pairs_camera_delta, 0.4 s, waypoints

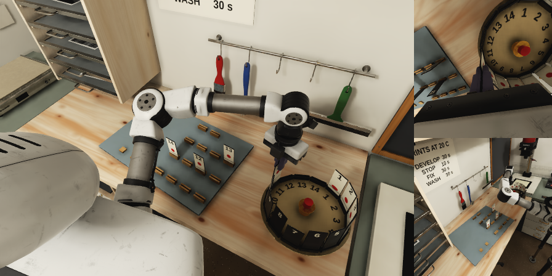R 218 81 778, 5 67 74, 68 52 -52, 2. Base. Camera 844, -5 -67 -74

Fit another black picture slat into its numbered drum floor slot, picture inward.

position x=-1 y=+2 z=+3 rotation rx=+0.0 ry=+0.4 rz=+0.0 grip=-2 | base forward=-1 left=+0 turn_left=+0.0
